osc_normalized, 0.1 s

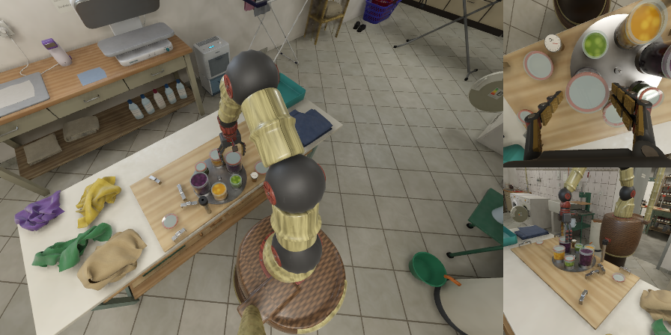R 568 -126 143, -1 0 -100, 26 97 0, 102. Camera 34 149 1003, 42 -31 -85, -59 -80 0

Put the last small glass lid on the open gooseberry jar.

[0.005, -0.006, 0.035, 0.000, 0.000, 0.000, -0.54]
